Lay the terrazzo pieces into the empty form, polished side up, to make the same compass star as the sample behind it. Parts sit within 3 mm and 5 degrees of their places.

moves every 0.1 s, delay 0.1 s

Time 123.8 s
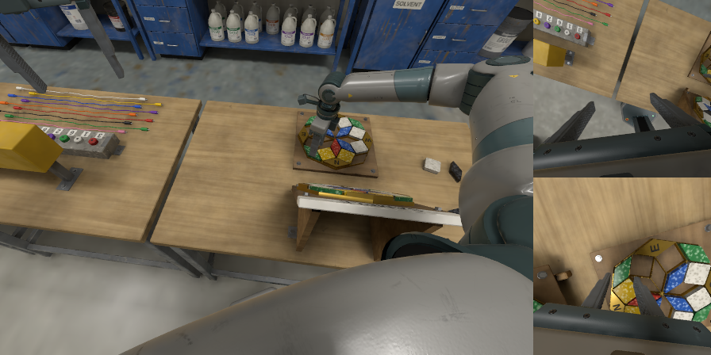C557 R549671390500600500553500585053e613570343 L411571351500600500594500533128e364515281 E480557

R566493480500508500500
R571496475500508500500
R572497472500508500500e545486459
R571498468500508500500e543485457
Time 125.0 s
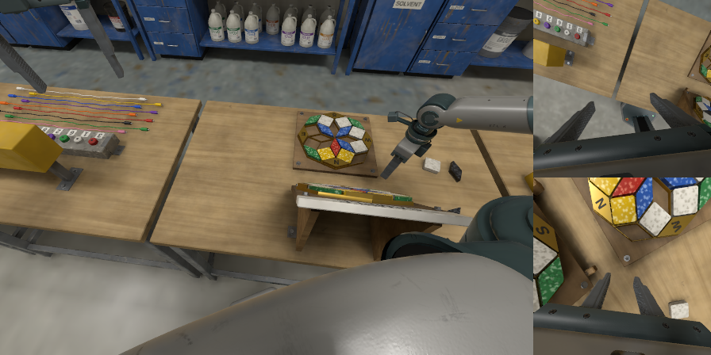C557 R609668360499600500573500568053e651556300 L411571351500600500594500533128e363515281 E480557

R548499438500508499500e519478445
R545499435500508500500e516479443
R541499434500508500500
R538499431499508500500
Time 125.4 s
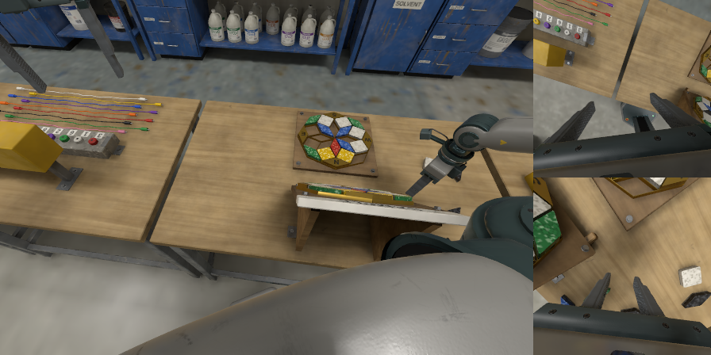C557 R623668344500600501578500562053e658549282 L411571352500600500594500533128e363515281 E480557

R535499430499508500500
R532499428499508500500e504475446
R528499428500508500500e501477448
R523503432500508500500e500480452
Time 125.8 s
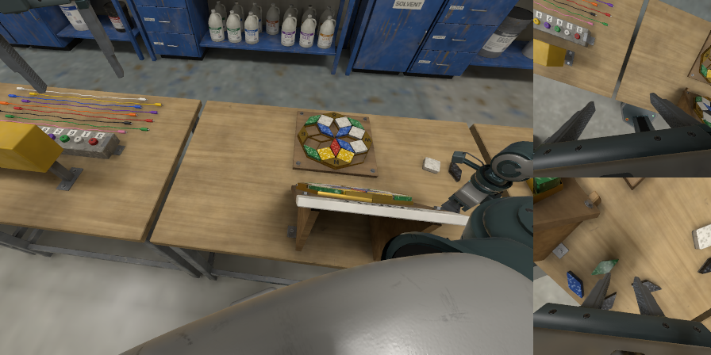C557 R637668320500600500584500554053e660541265 L411571352500600500594500533128e363515282 E480557

R518508438500508500500e498487465
R513515450500507500500e499495477
R509520463499506500500
R505516478500504500500
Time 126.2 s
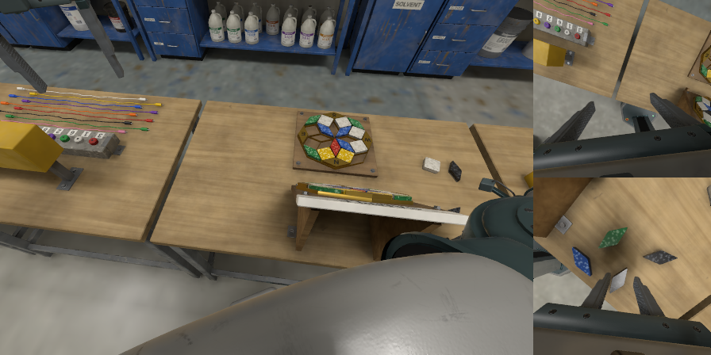C557 R643670301500600501588500547053e660535251 L411571352500600500594500533128e363515282 E480557

hold
R500503495500501500500
hold
hold
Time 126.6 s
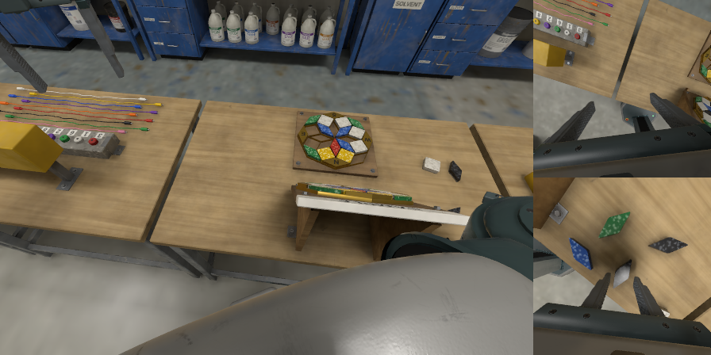C557 R644675295500600500590500544053e660537250 L411571352500600500594500533128e363515282 E480557

hold
R499506499
R499513500
R499518500
